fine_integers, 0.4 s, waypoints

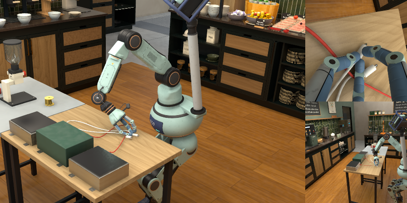R 317 205 815, -46 61 -65, 55 77 32, 8, tips 0 0 146, 18 10 146, -9 13 146. Base. Camera 1229 1795 1796, -50 -77 -40, -85 53 4
31726,20543,81540,-5630,-23084,-6912,831,0,-40,14552,1769,1015,14639,-853,1315,14614,0,0,0

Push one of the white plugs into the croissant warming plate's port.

32754,19435,83556,-6644,-22958,-7303,546,0,807,14089,1805,1024,14652,-458,159,14194,24,7,-4
